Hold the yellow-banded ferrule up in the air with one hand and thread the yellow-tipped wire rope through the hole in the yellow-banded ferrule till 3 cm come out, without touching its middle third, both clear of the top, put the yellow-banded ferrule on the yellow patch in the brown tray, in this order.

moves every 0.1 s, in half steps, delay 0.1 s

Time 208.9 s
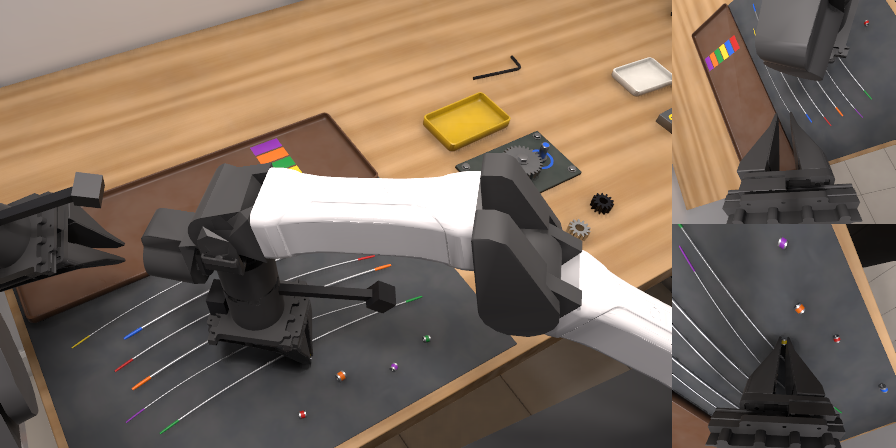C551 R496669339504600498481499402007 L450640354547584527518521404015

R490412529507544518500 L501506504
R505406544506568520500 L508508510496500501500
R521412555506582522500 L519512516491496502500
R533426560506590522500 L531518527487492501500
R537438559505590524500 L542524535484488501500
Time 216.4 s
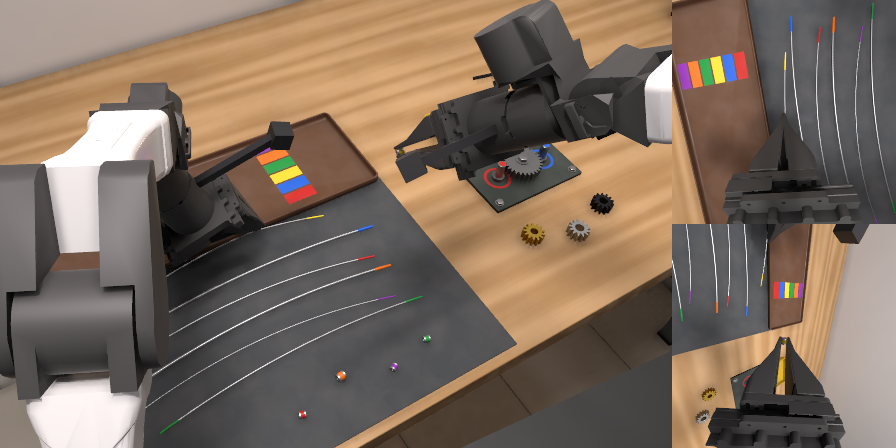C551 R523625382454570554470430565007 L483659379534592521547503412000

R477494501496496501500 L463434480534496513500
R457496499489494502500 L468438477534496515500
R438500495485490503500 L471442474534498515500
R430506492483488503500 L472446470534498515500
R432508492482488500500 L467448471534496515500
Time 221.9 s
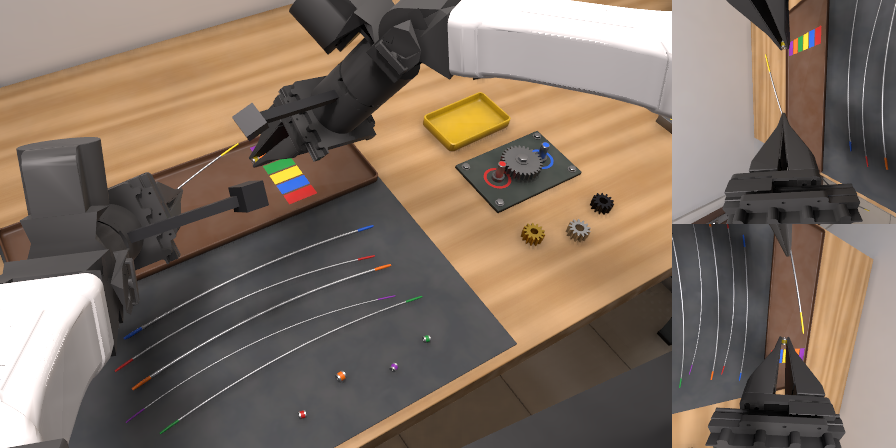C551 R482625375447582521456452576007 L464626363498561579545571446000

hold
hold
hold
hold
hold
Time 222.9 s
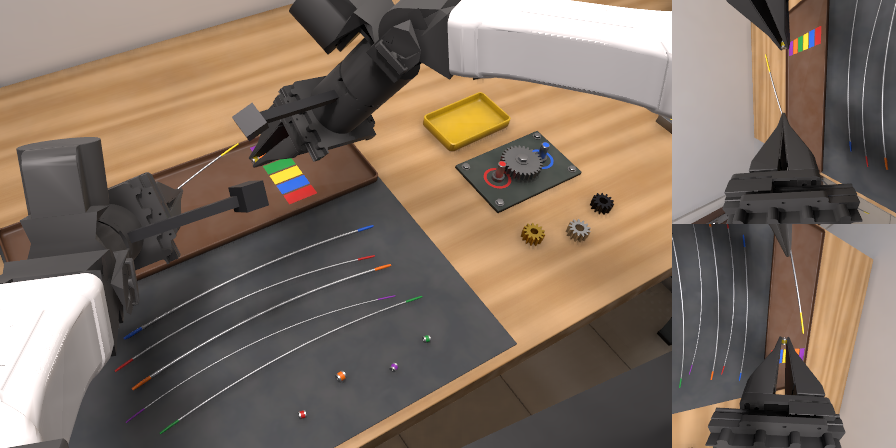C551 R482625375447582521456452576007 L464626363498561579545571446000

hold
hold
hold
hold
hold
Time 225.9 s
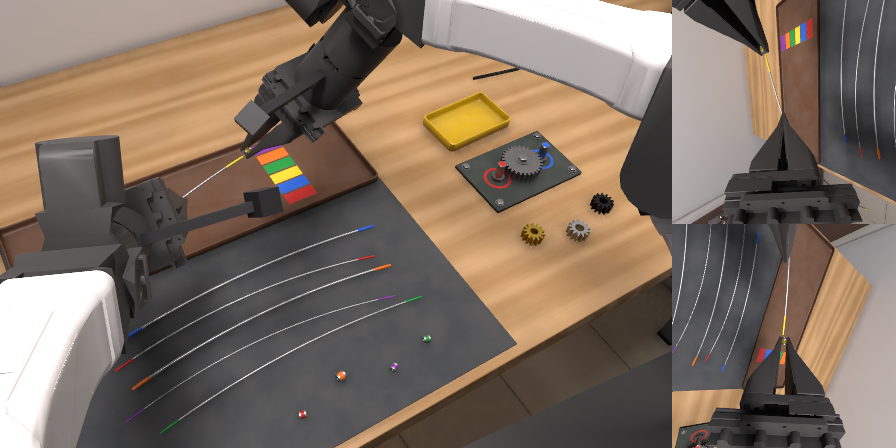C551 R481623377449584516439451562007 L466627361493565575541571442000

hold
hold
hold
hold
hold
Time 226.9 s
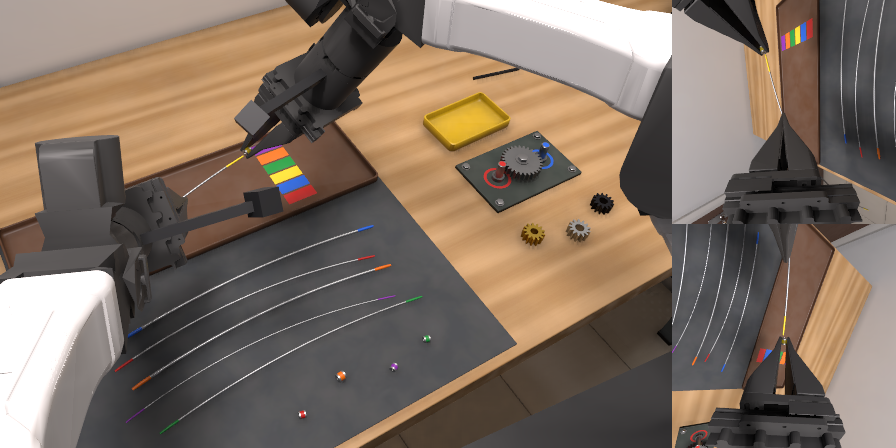C551 R480623377449584516438451561007 L466627361493565575541571442000

R500508498498496500500
hold
hold
hold
hold
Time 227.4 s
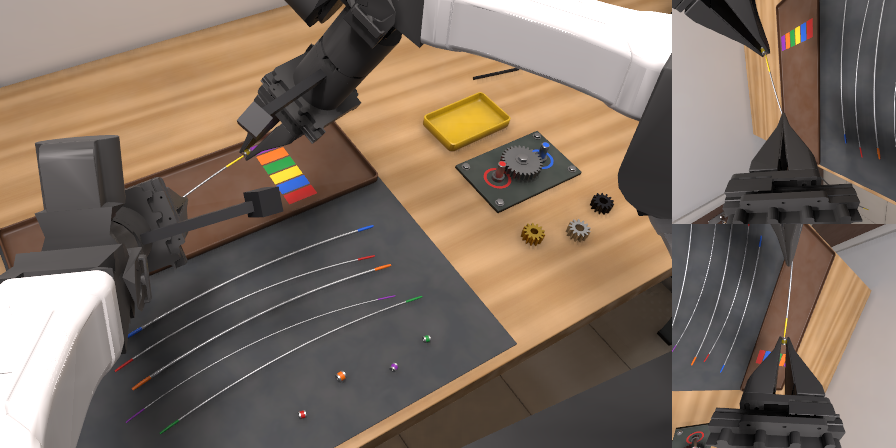C551 R480623376448584515437451560007 L466627361493565575541571442000

hold
R500506498498498500500 L504484503
R501506496498496500500 L504484503502502500500
L506484501
L506486501504502501500
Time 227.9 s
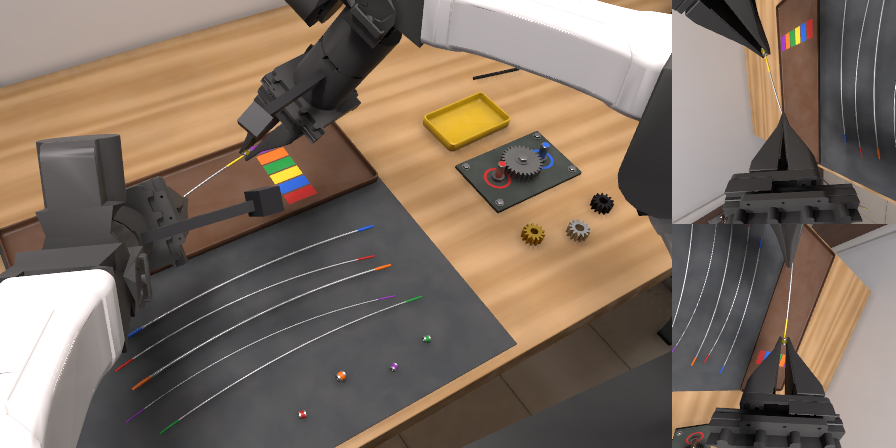C551 R480623376448584514436451559007 L466627361494566575541571442000

L504488501504502501500
hold
hold
L505496505500500500500
L505502507
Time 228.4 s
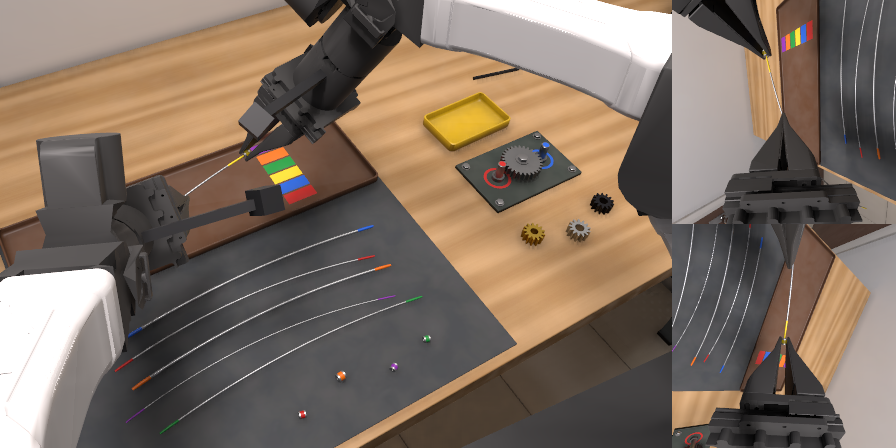C551 R480623376448584514436451559007 L466627361494565575540571442000

L506504511498500500500
L507502514
L511500515
L513500515
L515498517
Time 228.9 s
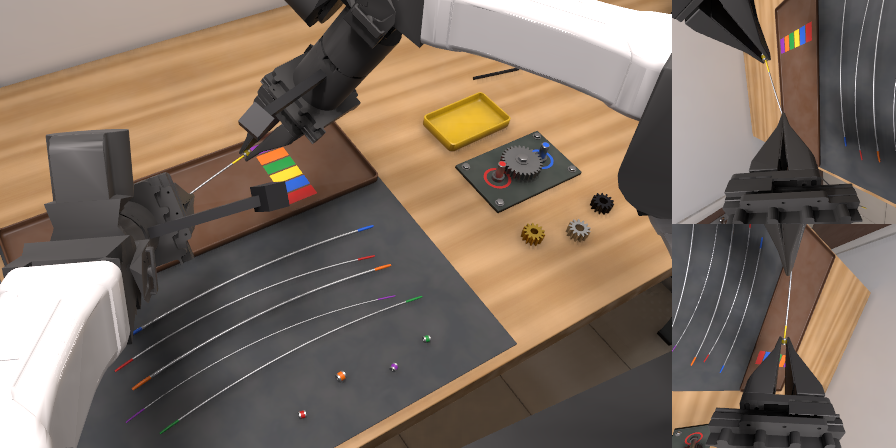C551 R480623376448584514436451559007 L468628363494566575540570441000

L514496519
L517494518502498500500
L517494518
L517494518
L515492517
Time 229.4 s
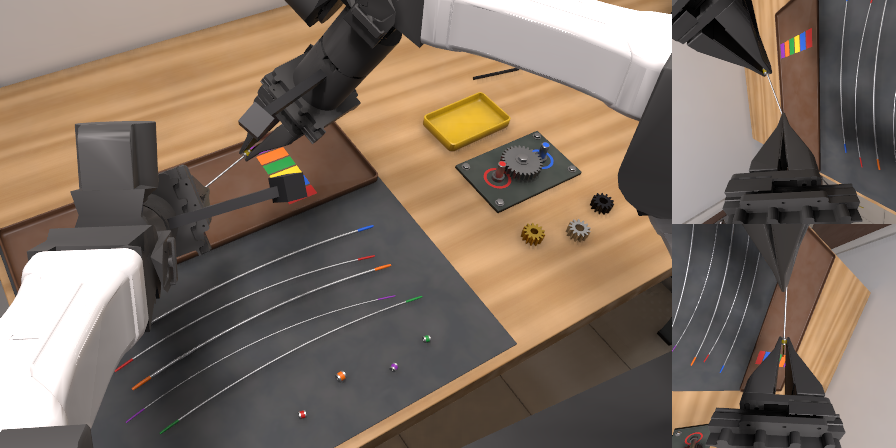C551 R480623376448584514436451559007 L471628365494566574541570441000

L515494517
L515496517
L517498516
L518496514
L514496513
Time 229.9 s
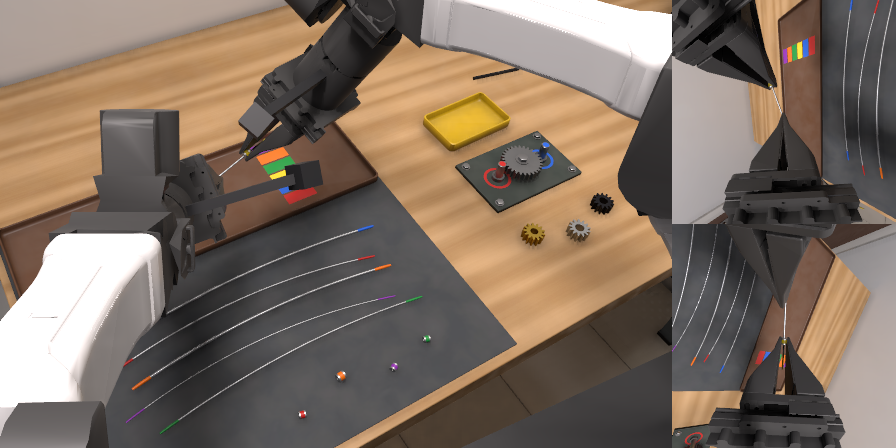C551 R480623376448584514436451559007 L474627369493566575541570442000

L510498512
hold
hold
hold
hold
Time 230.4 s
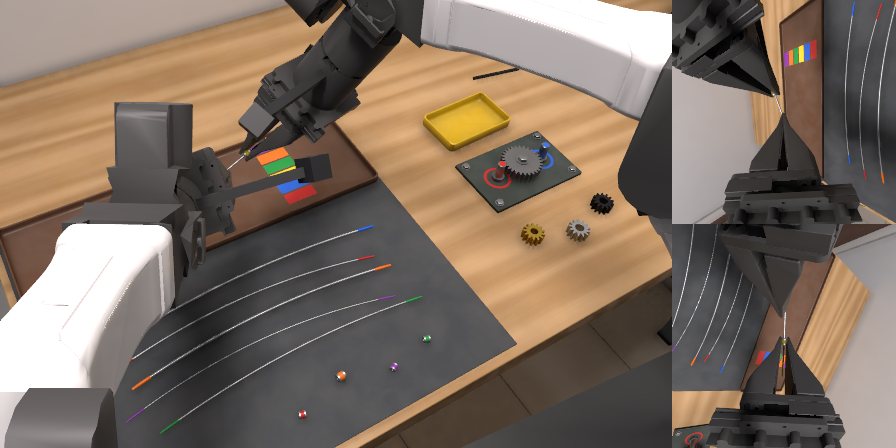C551 R480623376448584514436451559007 L476626370493566575541571442000

hold
hold
hold
hold
hold
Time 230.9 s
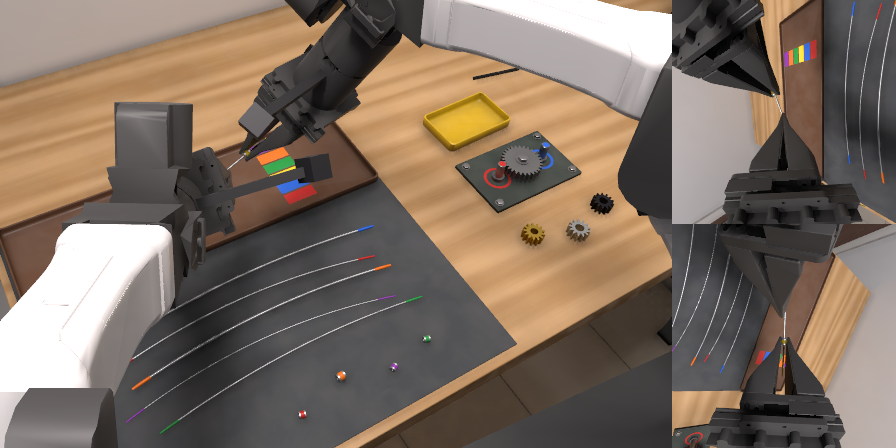C551 R480623376448584514436451559007 L476626370493566575541571442000

hold
hold
hold
hold
hold
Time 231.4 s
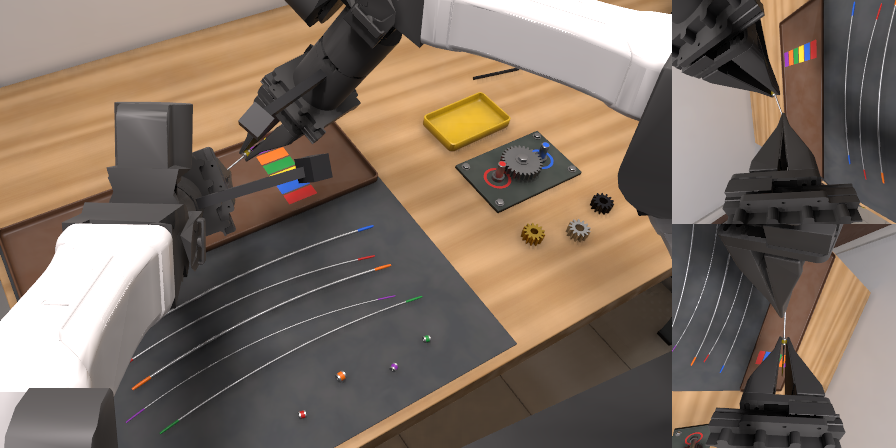C551 R480623376448584514436451559007 L476626370493566575541571442000

hold
hold
R500506500 L503500505
R501506506 L504500511
R503506517498500500500 L504500521498502500500
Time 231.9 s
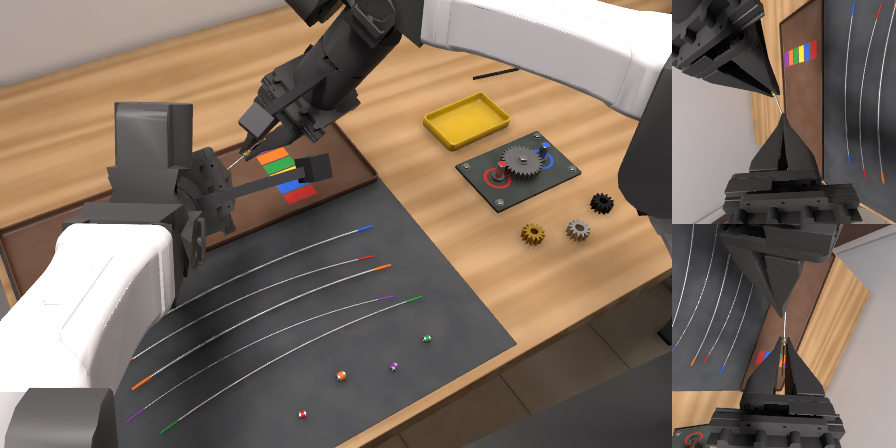C551 R480623376448584514436451559007 L476626370493566575541571442000

R502504531496502499500 L505502534498504498500
R504506542496504497500 L506504542498504498500
R504512552496504497500 L504508552498506500500
R504520558496506497500 L502512560498508500500
R505524564496506497500 L504522562496508499500
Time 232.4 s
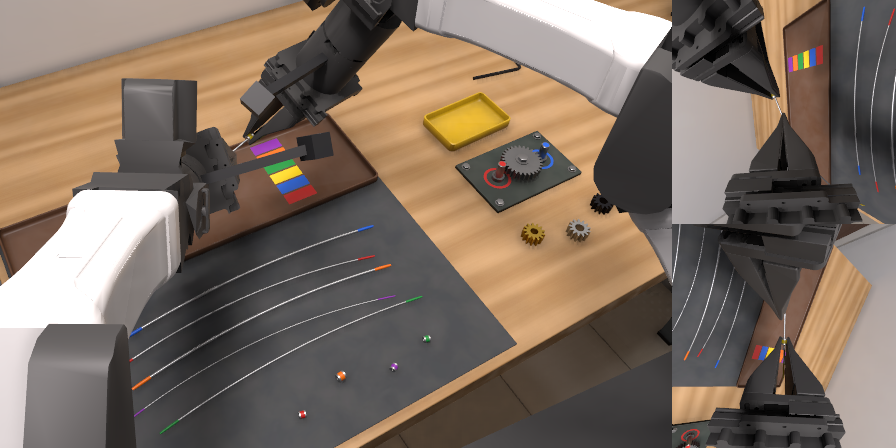C551 R481623383449585514437452561007 L476626378495566575540570441000

R506528562495506497500 L504530560495508497500
R506536558493508496500 L503534556495510497500
R509550553493508496500 L502538551496510497500
R513560548491508494500 L504546550496510499500
R515566544491510494500 L506550550496510499500
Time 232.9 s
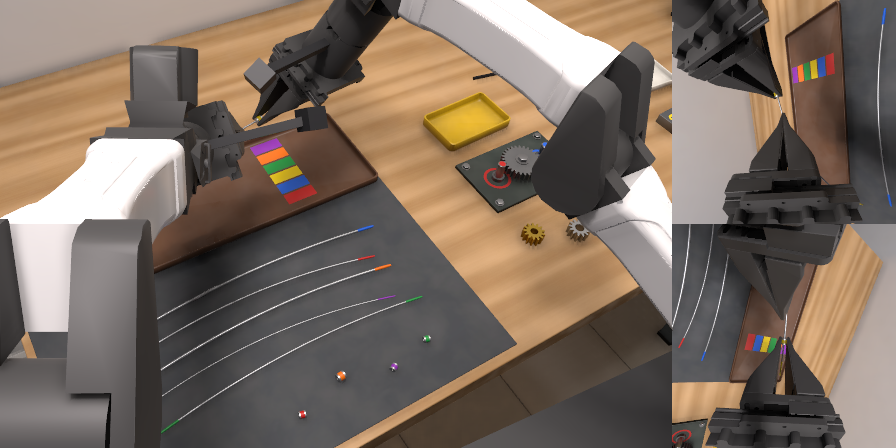C551 R481627398449584517442452565007 L477632392502568574537568437000

R516570540491510494500 L504548550498510498500
R518574532489510494500 L501548543498510498500
R517584526489510492500 L502548539500510498500
R520582521489512494500 L503550537502510498500
R518566522495512497500 L503552535502510498500
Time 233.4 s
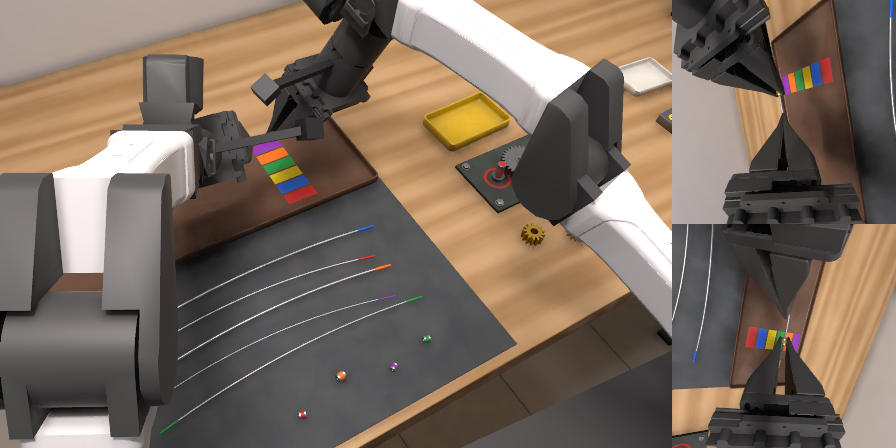C551 R484641407453587516445457572007 L479646401509571570532564431000

R516544524498512500500 L505550534500510498500
R514532521500510502500 L506546530502510498500
R514520519501510504500 L505540524502510498500
R510508518503510505500 L507536518502508498500
R507506518503508505500 L505532515502506498500
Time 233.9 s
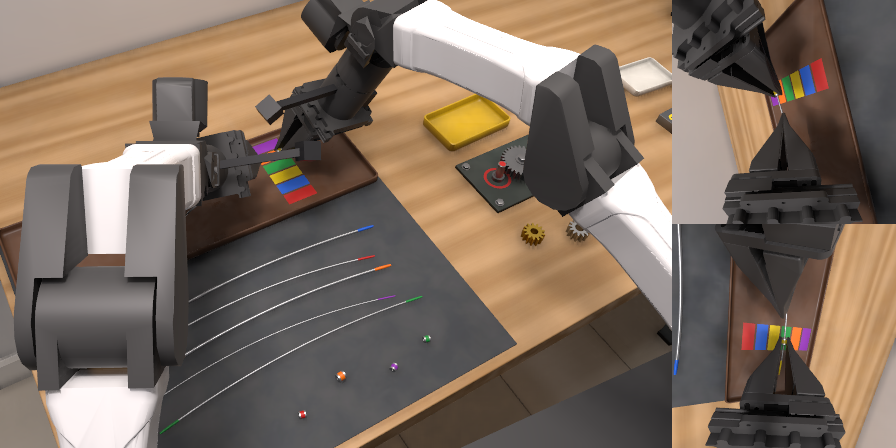C551 R488659410458590514450464579007 L481659406515572567527562427000

R508510512502506502500 L504528511500506498500
R508502510502506500500 L504524509
R506496509502506500500 L505518507
R504492509 L501512506
L498504508502502498500
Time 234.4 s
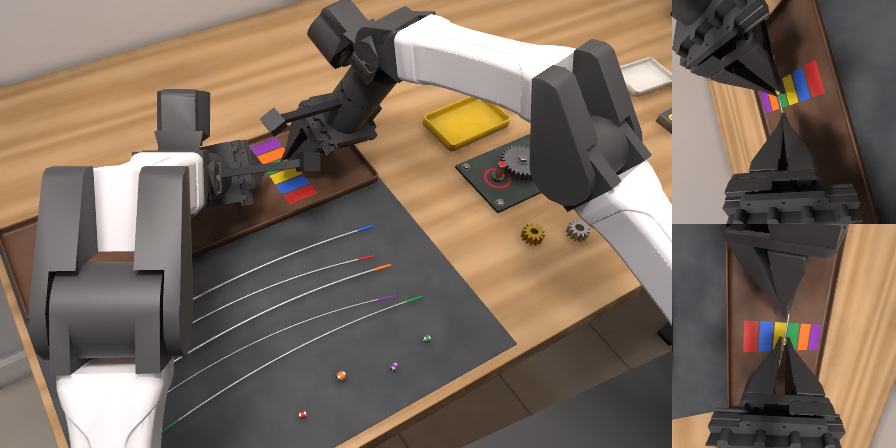C551 R489664412458589515453464581007 L483665408518573566525562426000

R504486509
R504486509 L502500509
L500502508502502500500
hold
hold
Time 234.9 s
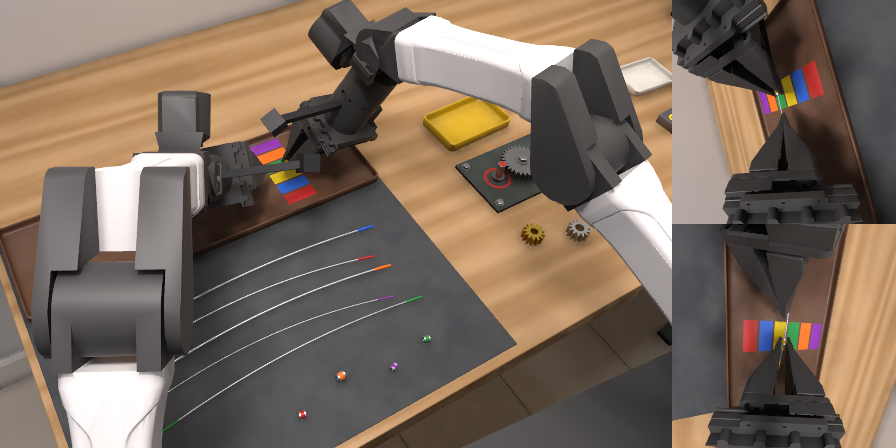C551 R489664412458589515453464581007 L483665408518573566525562425000

R503488507
R503496507504496503500 L502504502502496500500
R503508507504490503500 L504506501502490500500
R503516505504486501500 L502510498502486500500
R502528502504484501500 L505506497502486500500
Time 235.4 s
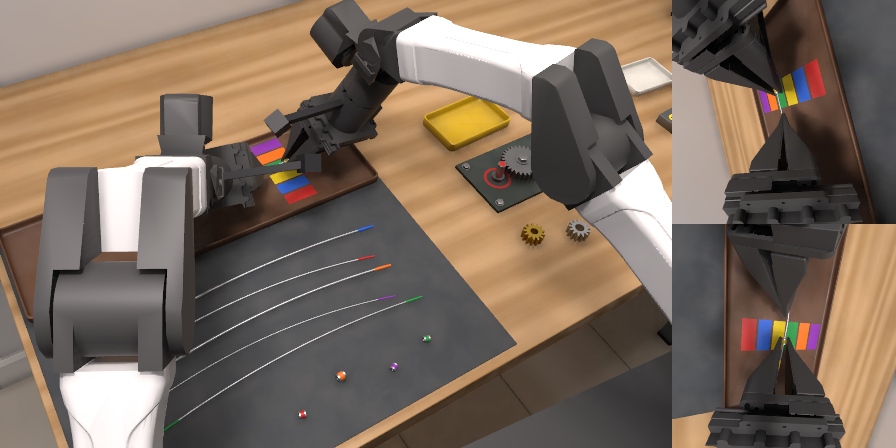C551 R489664412456588515451462578007 L483666409516572567528562427000

R502532502 L507498497502486500500
R502530500 L506492499502486500500
R500522502498498500500 L506490499504486501500
R499518504 L506486501504490501500
R500522502
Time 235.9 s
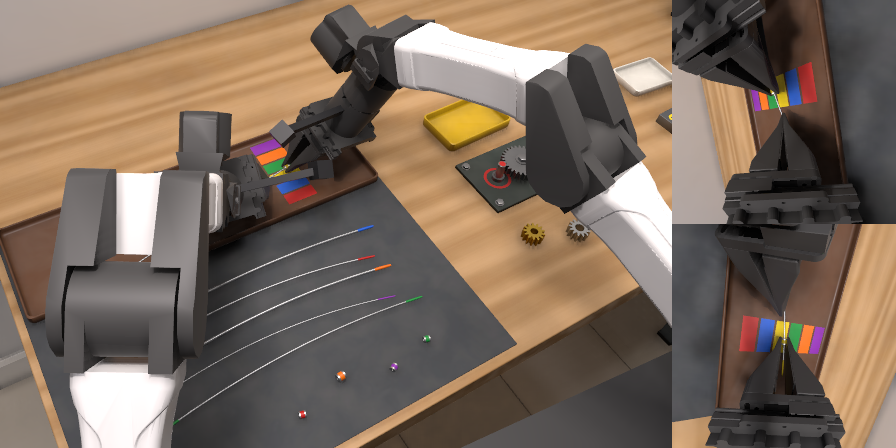C551 R489667413455588515446460574007 L484669407508573568535562430000

R500522500 L503480505504498499500
R500518500
L505480503
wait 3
L500500500500500500500
hold
hold
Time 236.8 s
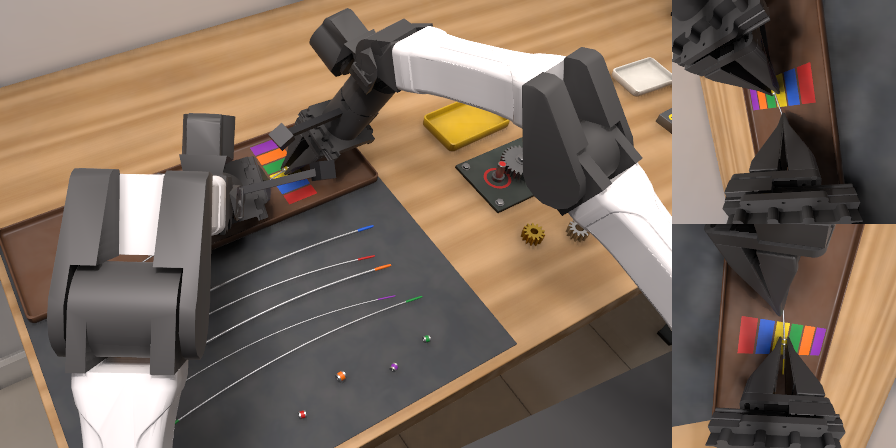C551 R489669413455588515446460574007 L484670407507573568536561430000

hold
R502516498 L502498500500500500513
R502518498
R504518499 L500494500502500500500
L503478496504500499500
R503520496 L506458491506500499500
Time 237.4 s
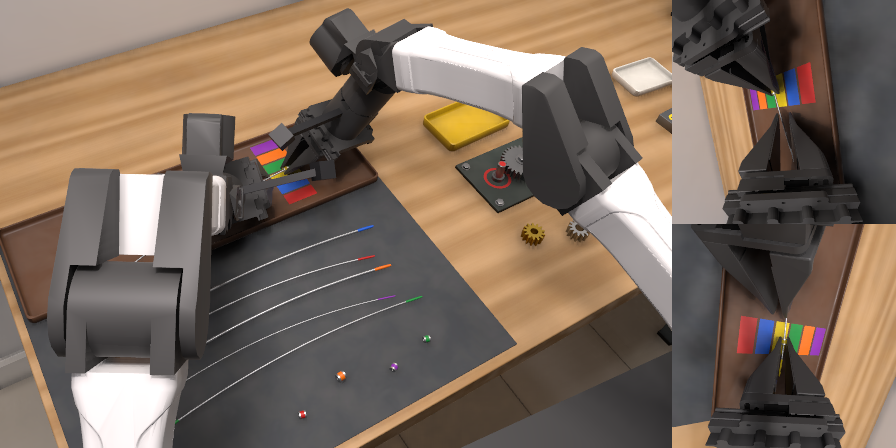C551 R489669413455588515446460574007 L484670407507573568536562430013

L502440480
L500426469
L494418452
L487420434
L480428420
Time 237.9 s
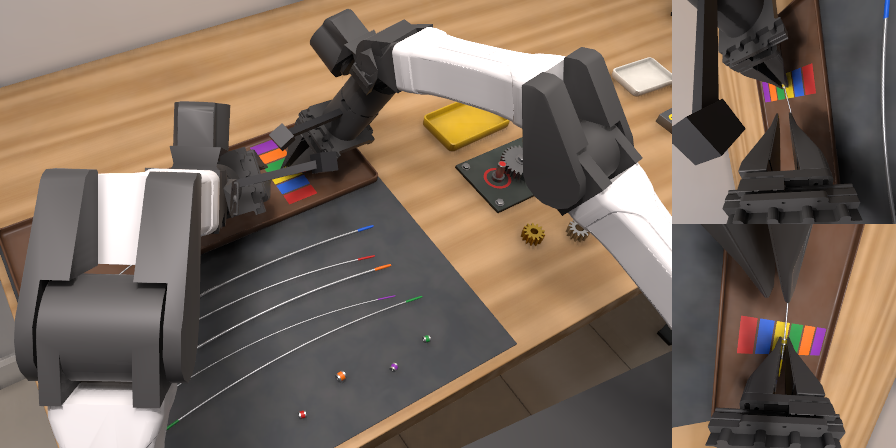C551 R489669413455588515446460574007 L483657400507571570536563432013

L471436412
L468440410
L472444410
L479452424
L484464439
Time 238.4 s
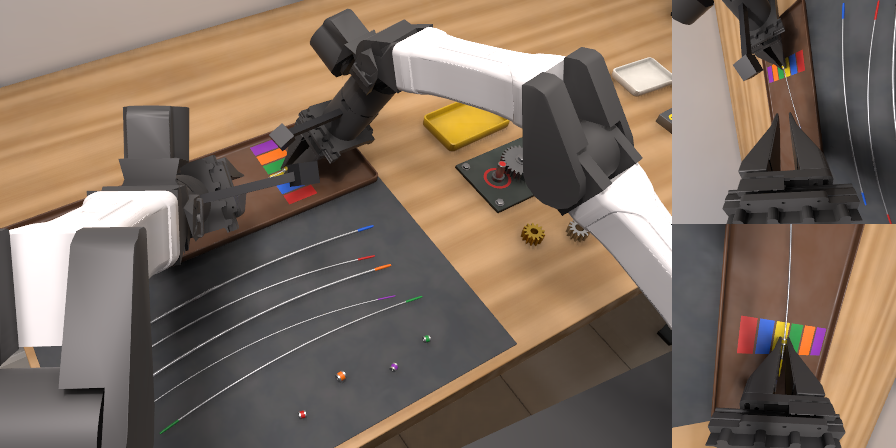C551 R489669413455588515446460574007 L477642380507571570537564432013

L491480463
L496494481
hold
hold
R503518496498498500510
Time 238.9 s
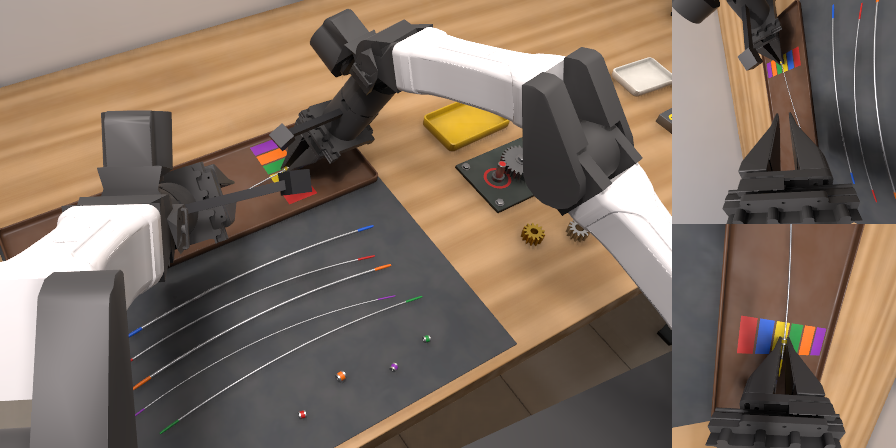C551 R489669413455588515446460574007 L476639375507571570537563432013

R503518496498498500508
L498498491
hold
hold
hold
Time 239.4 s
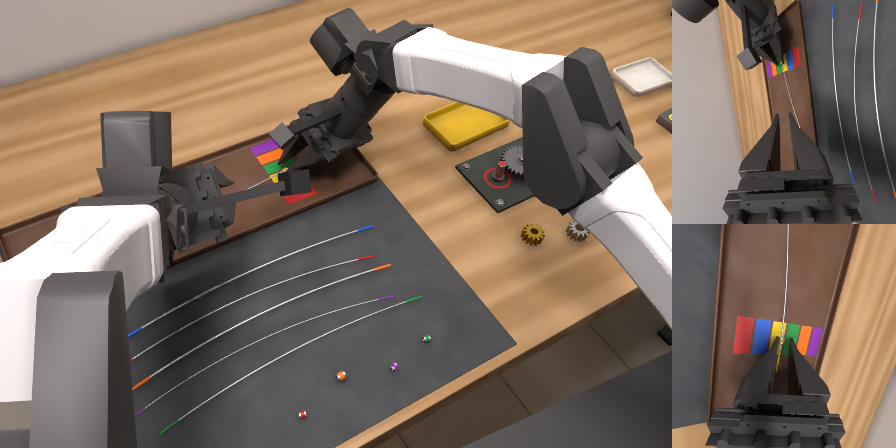C551 R488669414454587516447458573015 L476639375507571570537563432013

R510516492
R510510492
R508502491496500497500
R506492489
R508482491498500500500
R506472493
R500460492
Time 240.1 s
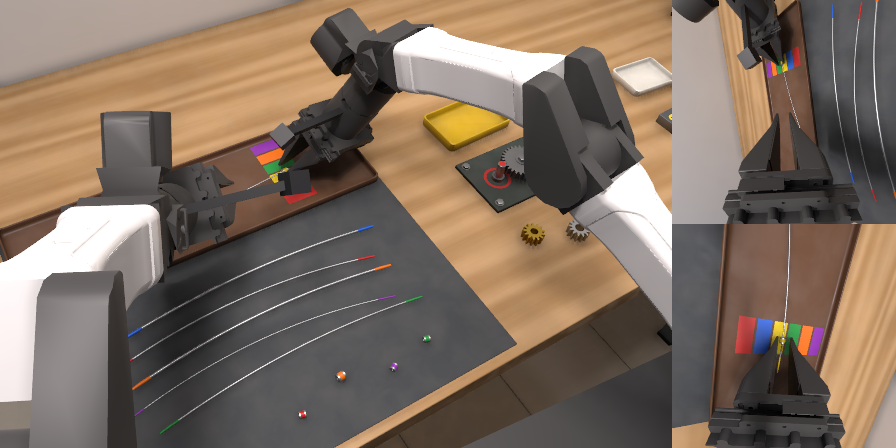C551 R489668413454587515447459574015 L476639375507571570537563432013

R500452498502500502500
R499436496501496506500
R502422488498492508500
R520410473494486509500
R546406467494484511500
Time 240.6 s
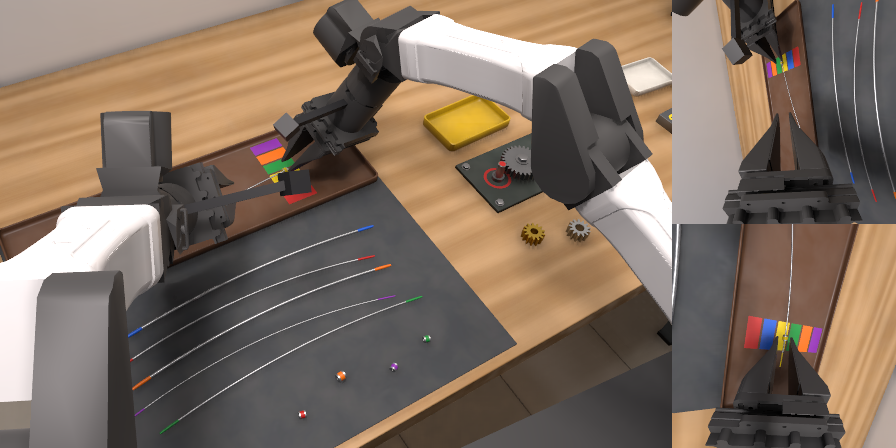C551 R490662410454588512445461574015 L476639375507571570537563432013

R572418460494486509500
R587438453494488507500
R581452455494490507500
R565462464497492505500
R548470473497494505500
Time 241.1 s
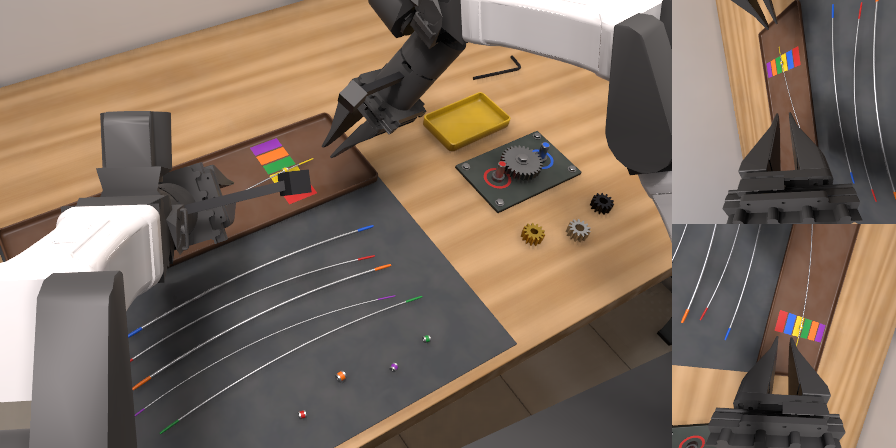C551 R506647401449586501439463570015 L476639375507571570537563432013

R534474483
R520478490501498504500
hold
hold
hold
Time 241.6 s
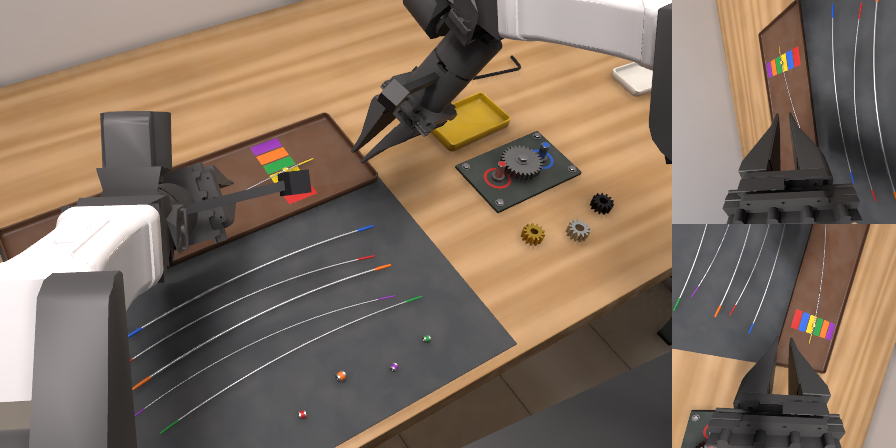C551 R513644396448585497437464569015 L476639375507571570537563432013

hold
hold
hold
hold
hold
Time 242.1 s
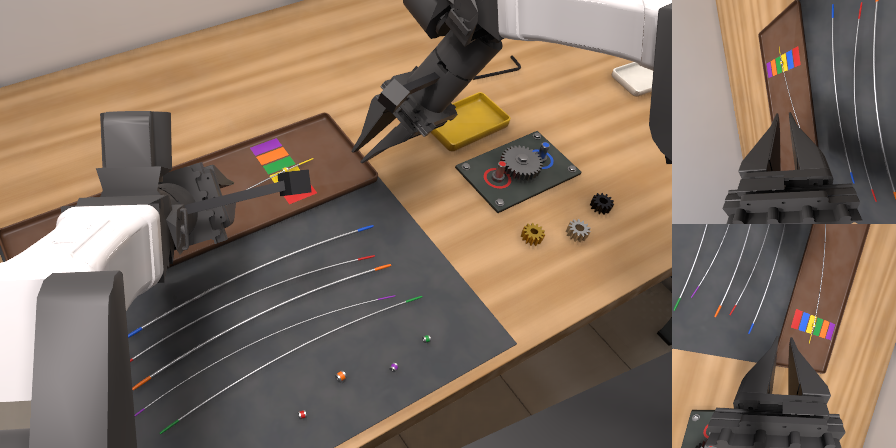C551 R513644396448586497437464569015 L476639375507571570537563432013

hold
hold
hold
hold
hold
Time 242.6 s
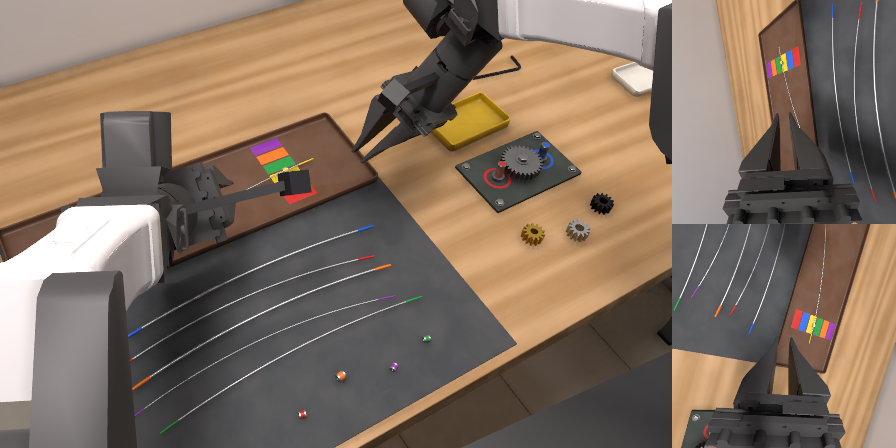C551 R513644396448586497437464569015 L476639375507571570537563432013

done
